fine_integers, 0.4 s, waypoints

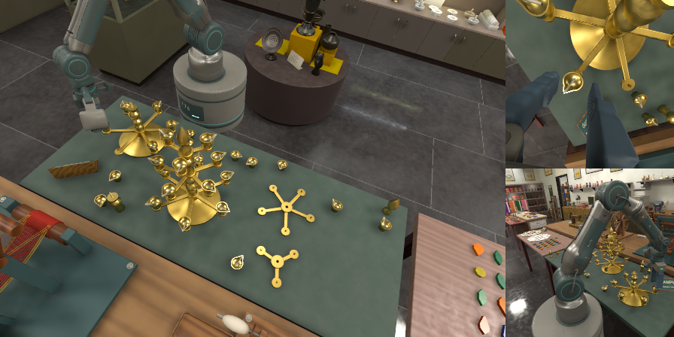R 533 -80 122, 1 3 -100, 46 89 3, 50. Base. Camera 874 710 878, -53 -26 -81, -54 84 9
53316,-7995,12181,7435,30445,480,5011,0,0,0

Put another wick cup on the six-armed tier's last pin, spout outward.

62336,5709,11746,4671,31025,457,5009,-1,2,-1
